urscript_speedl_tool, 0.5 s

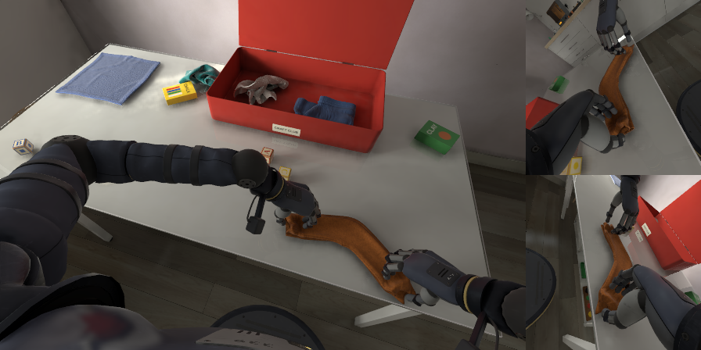R 291 570 112, 0 100 0, -56 0 83, 40, tips 15 19 124, 21 74 125, 4 74 125, -13 74 121, -27 77 109. L 77 570 257, 0 100 0, -100 0 5, 40, tips 15 -19 124, 21 -75 125, 4 -74 125, -13 -75 122, -28 -77 109. Base. Head 15 55. Camera 600, 0 82 57, 100 0 0

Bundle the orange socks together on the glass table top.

speedl(in_tool([0.000, -0.014, -0.037, -0.01, -0.01, -0.05]), a=5) # right
rq_move(133) # right
set_thumb([0.000, -0.006, 0.000]) # right
set_index([0.000, 0.005, 0.000]) # right
set_middle([0.000, 0.006, 0.000]) # right
set_ring([0.000, 0.005, -0.001]) # right
set_little([0.001, 0.007, 0.000]) # right
speedl(in_tool([0.003, 0.017, -0.059, -0.02, 0.00, 0.00]), a=5) # left
rq_move(138) # left
set_thumb([0.000, 0.004, 0.000]) # left
set_index([0.000, -0.003, 0.000]) # left
set_middle([0.000, -0.005, 0.000]) # left
set_ring([0.000, -0.004, 0.000]) # left
set_little([0.000, -0.005, 0.000]) # left
set_base([0.000, 0.000, 0.000])
set_head([0.00, 0.00])
